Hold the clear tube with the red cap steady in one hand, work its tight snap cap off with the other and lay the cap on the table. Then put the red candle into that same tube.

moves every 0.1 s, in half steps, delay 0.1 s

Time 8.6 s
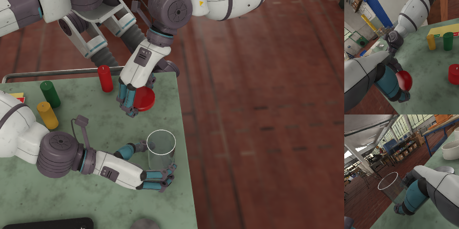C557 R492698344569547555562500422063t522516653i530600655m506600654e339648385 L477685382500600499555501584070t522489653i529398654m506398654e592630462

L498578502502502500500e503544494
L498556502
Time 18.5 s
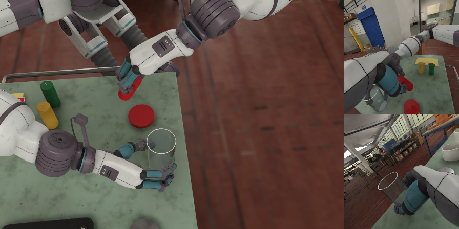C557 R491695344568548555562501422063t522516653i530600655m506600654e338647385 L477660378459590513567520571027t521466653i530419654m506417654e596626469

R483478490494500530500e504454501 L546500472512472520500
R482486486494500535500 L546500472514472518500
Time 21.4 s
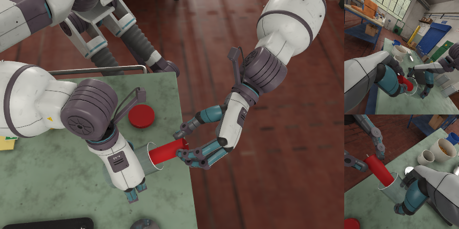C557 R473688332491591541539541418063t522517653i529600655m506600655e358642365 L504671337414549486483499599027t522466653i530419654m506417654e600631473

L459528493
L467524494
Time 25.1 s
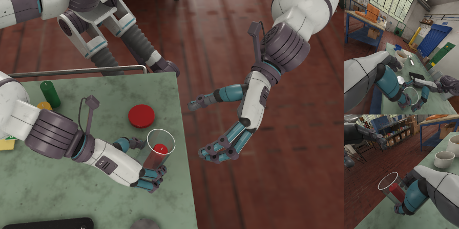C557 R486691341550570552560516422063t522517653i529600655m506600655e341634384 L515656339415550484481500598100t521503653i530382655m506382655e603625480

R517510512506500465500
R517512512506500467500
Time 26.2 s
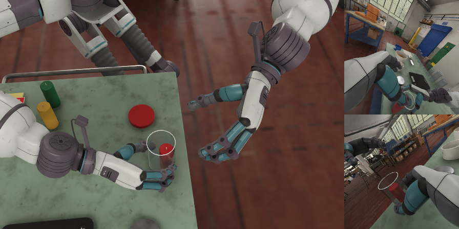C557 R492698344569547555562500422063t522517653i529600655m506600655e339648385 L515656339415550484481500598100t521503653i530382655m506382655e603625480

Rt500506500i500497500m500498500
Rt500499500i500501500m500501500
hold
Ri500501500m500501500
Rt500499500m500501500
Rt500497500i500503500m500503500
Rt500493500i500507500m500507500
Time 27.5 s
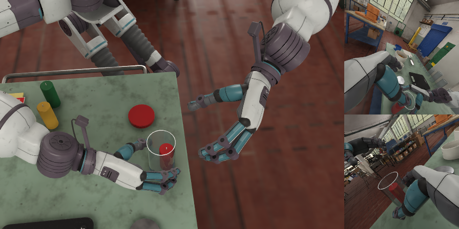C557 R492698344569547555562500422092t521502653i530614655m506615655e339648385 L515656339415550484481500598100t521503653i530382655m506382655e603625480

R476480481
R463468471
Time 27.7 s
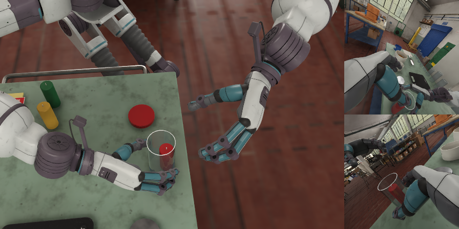C557 R490697343569547555562500422093t521501653i530615655m506615655e338648386 L515656339415550484481500598100t521503653i530382655m506382655e603625480

R454458464
R450446461
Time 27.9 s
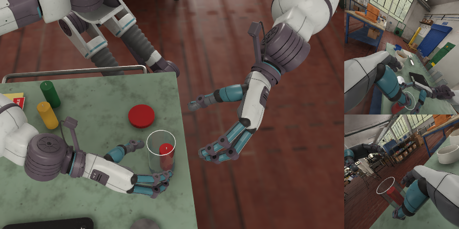C557 R486693339569547555562500422093t521501653i530615655m506615655e337648388 L515656339415550484481500598100t521503653i530382655m506382655e603625480

R452440462
R456440464
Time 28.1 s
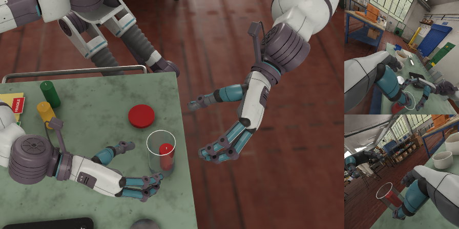C557 R481688336569547555562500422093t521501653i530615655m506615655e335647391 L515656339415550484481500598100t521503653i530382655m506382655e603625480

R462444469
R471456476
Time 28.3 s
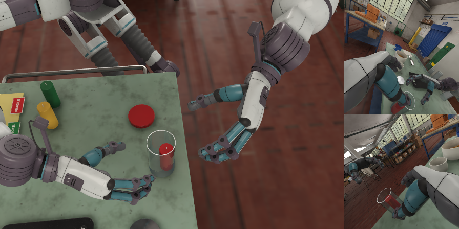C557 R475680331569547555562500422093t521501653i530615655m506615655e333646393 L515656339415550484481500598100t521503653i530382655m506382655e603625480

R480470483
R491484493
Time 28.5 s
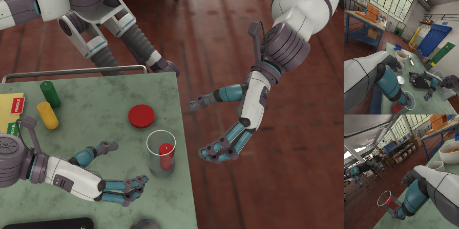C557 R473677329569547555562500422093t521501653i530615655m506615655e333646394 L515656339415550484481500598100t521503653i530382655m506382655e603625480

hold
hold
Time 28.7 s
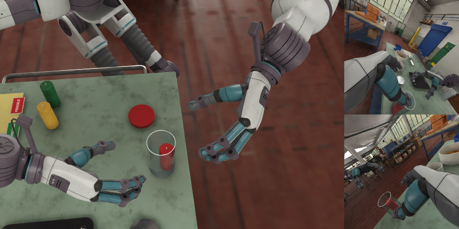C557 R472674328569547555562500422093t521501653i530615655m506615655e332645395 L515656339415550484481500598100t521503653i530382655m506382655e603625480

hold
hold
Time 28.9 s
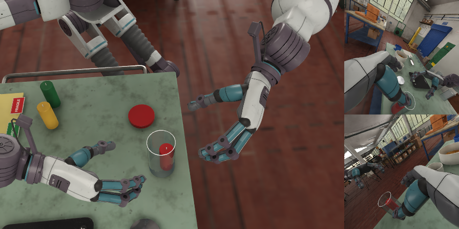C557 R472675328569547555562500422093t521501653i530615655m506615655e332645395 L515656339415550484481500598100t521503653i530382655m506382655e603625480

hold
hold
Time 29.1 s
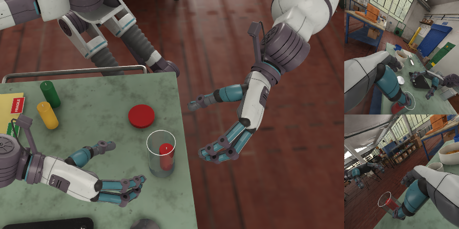C557 R472675328569547555562500422093t521501653i530615655m506615655e332645395 L515656339415550484481500598100t521503653i530382655m506382655e603625480

hold
hold
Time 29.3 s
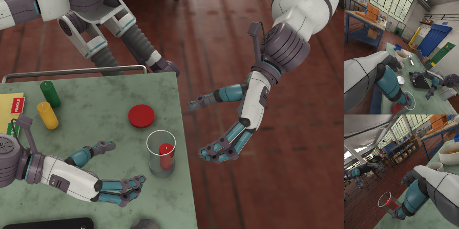C557 R472675328569547555562500422093t521501653i530615655m506615655e332645395 L515656339415550484481500598100t521503653i530382655m506382655e603625480

hold
hold
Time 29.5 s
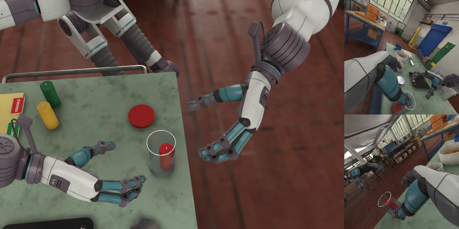C557 R472675328569547555562500422093t521501653i530615655m506615655e332646395 L515656339415550484481500598100t521503653i530382655m506382655e603625480

done
